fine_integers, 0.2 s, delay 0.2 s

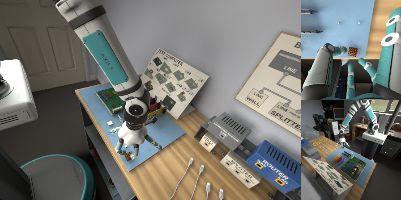R 408 -314 66, 0 1 -100, -81 -58 0, 45, tips 0 -30 147, 113 -36 129, 18 25 147, -18 24 147, -109 -35 133. Base. Camera 206 -556 581, 57 54 -62, 77 -62 17
40838,-31407,6554,-27875,14326,64,4488,0,-3025,14682,11291,-3644,12917,1793,2512,14682,-1793,2431,14667,-10892,-3500,13287,0,0,0

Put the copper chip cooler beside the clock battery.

40387,-31928,5056,-27784,14743,10,4493,0,-2999,14681,11309,-3645,12897,1805,2519,14690,-1838,2493,14667,-11266,-3616,12907,8,0,-1
